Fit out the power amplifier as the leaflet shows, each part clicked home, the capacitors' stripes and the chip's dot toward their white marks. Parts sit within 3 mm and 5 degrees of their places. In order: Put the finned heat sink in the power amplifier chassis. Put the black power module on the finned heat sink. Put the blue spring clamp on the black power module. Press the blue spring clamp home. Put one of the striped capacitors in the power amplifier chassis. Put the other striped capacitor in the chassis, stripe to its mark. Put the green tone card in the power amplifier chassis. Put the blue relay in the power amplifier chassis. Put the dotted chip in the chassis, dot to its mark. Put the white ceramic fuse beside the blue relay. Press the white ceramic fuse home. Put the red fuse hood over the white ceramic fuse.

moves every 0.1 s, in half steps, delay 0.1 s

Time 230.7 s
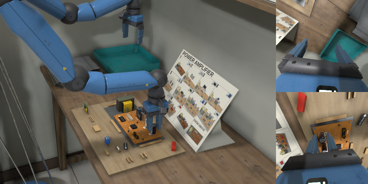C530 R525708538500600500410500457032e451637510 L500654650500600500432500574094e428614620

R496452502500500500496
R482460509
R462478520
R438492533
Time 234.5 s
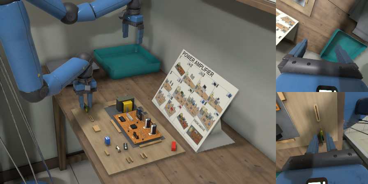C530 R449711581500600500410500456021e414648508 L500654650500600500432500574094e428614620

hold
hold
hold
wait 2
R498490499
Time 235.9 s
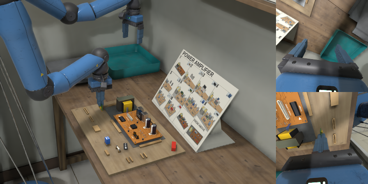C530 R469703574500600500410500456001e420647511 L500654650500600500432500574094e428614620

R599486469
R593490472
R583494475
R557500481
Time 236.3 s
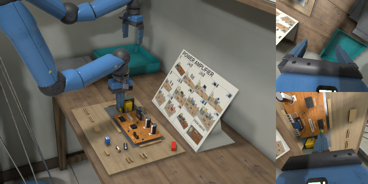C530 R490701567499600500410500456001e431644515 L500654650500600500432500574094e428614620

R531504490
R513504495
R503502499
R499504502
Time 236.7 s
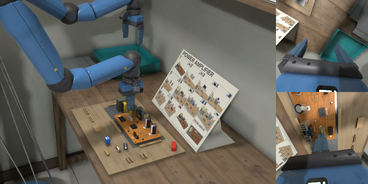C530 R499701565500600500410500456001e436642516 L500654650500600500432500574094e428614620

R499506502
R500504500
hold
hold
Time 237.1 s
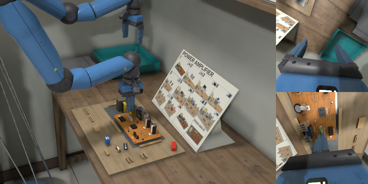C530 R499702565500600500410500456001e436642516 L499654650500600500432500574094e428614620

hold
R500504500
R500510500
R500510500
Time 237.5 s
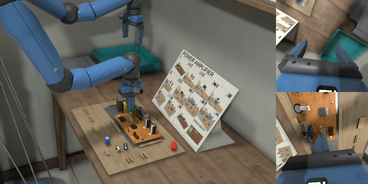C530 R499703565500600500410500456001e436642516 L499654650500600500432500574094e428614620

R500510500
R500510500
R498510499
R498508499
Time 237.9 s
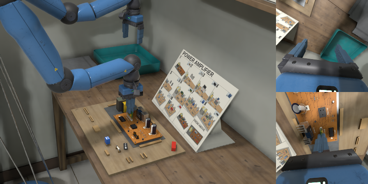C530 R499705565500600500410500456001e436642516 L500654650500600500432500574094e428614620

R498512499
R500514500
R498516499
R498514499
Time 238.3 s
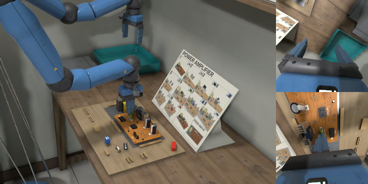C530 R499707565500600500410500456001e436642516 L499654650500600500432500574094e428614620

hold
hold
R498504499
R498500499500500500512
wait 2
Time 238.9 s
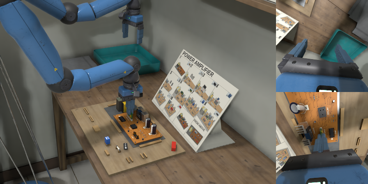C530 R499707565500600500410500456001e436642516 L499654650500600500432500574094e428614620

hold
R500498500
hold
hold
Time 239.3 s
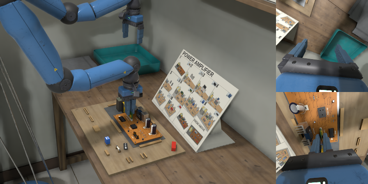C530 R499707565500600500410500456013e436642516 L499654650500600500432500574094e428614620

hold
R500480500
R498462496500500500515
R490468483
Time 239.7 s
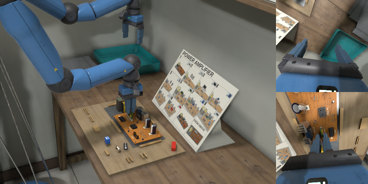C530 R499704565500600500410500456013e436642516 L500654650500600500432500574094e428614620

R481484465
R471496441
R463504423
R456510413
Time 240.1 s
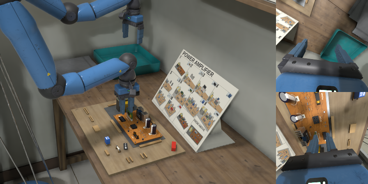C530 R494701555500600500410500456028e430645510 L500654650500600500432500574094e428614620

R455512410
R455512410
R456512413
R460512421
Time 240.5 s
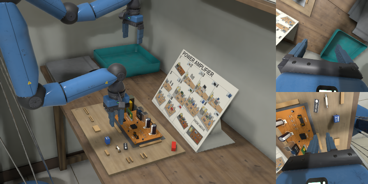C530 R484703535500600500410501456028e415649499 L500654650500600500432500574094e428614620

R466510433
R479506454
R488504475
R494502488
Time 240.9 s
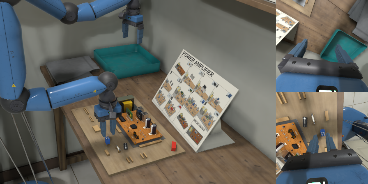C530 R478705522500600500410501456028e404649493 L499654650500600500432500574094e428614620

R496502495
R500504500
R499504502
R499502502
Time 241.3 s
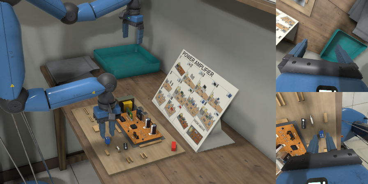C530 R477706521500600500410500456028e403649492 L500654650500600500432500574094e428614620

hold
hold
R500516500
R500530500
R500528500
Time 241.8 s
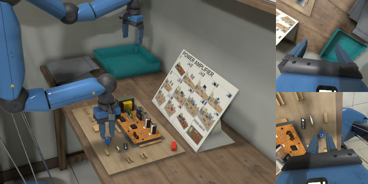C530 R477708521500600500410500456028e403649492 L499654650500600500432500574094e428614620

R502520501
R500510500
hold
hold
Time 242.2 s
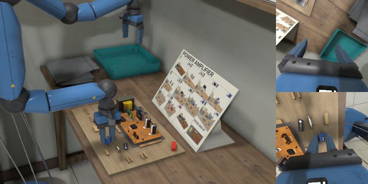C530 R478712522500600500410500456028e403649492 L500654650500600500432500574094e428614620

R500500500500500500472
hold
hold
hold
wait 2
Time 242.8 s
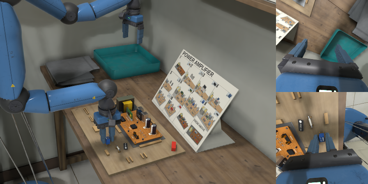C530 R478713522500600500410500456018e403649492 L500654650500600500432500574094e428614620

hold
hold
R498488499
R502478501
R513476514
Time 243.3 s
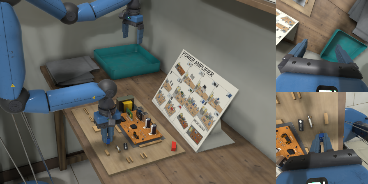C530 R477711521500600500410500456015e403649492 L500654650500600500432500574094e428614620

R527478528
R547478545
R561480559
R570482568
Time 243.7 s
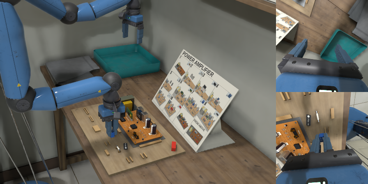C530 R483706527500600500410500456015e410649495 L499654650500600500432500574094e428614620

R570486568
R562490562
R551494553
R534498536
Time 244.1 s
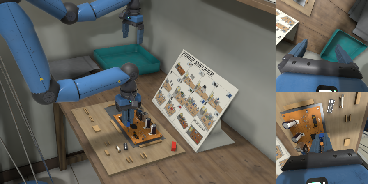C530 R499704542500600499410500456015e428647505 L500654650500600500432500574094e428614620

R519502518
R507504507
R502504501
R500504500
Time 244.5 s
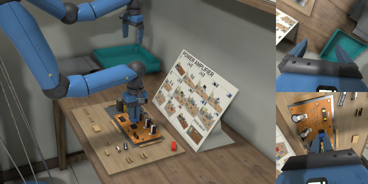C530 R504704547500600500410500456015e434644509 L500654650500600500432500574094e428614620

R500504500
hold
hold
R500500500
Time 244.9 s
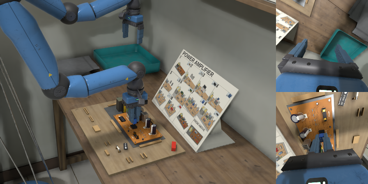C530 R504705547500600500410500456015e434644509 L500654650500600500432500574094e428614620

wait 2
R500504500
R500510500
R500512500
R500510500
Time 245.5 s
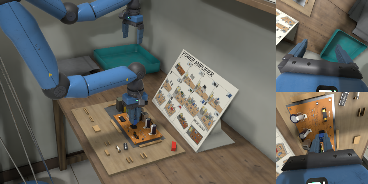C530 R504706547500600500410500456015e434644509 L500654650500600500432500574094e428614620

R498508499
R500510500
R500512500
R500514500
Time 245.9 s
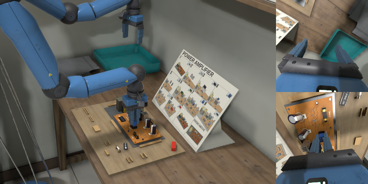C530 R504708547500600500410500456015e434644509 L499654650500600500432500574094e428614620

R500518500
R500520500
hold
hold
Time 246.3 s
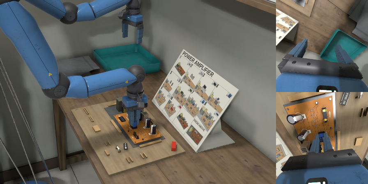C530 R504709548500600500410500456015e434644509 L499654650500600500432500574094e428614620

R500506500
R500500500500500500510
hold
hold
